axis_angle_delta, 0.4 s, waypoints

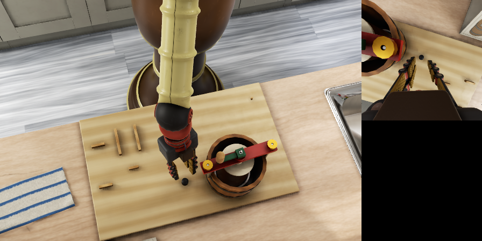R 678 117 1022, 14 14 -98, 69 -72 0, 36. Base. Camera 1034 135 2141, -41 -4 -91, -18 98 4

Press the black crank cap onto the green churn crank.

position: 0.2 0.3 -1.5; rotation: 0.15 -0.88 -0.44 0.4
base: 0.0 0.0 0.0
